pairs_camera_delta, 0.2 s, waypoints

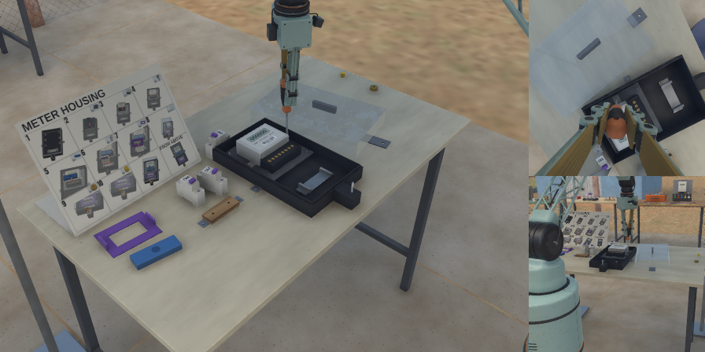R 68 -228 1542, 0 78 63, 20 61 -76, 31. Camera 966, 0 -78 -62

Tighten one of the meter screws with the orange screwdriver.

position x=-2 y=+3 z=+2 rotation rx=-0.6 ry=+44.3 rz=+35.8 grip=-8
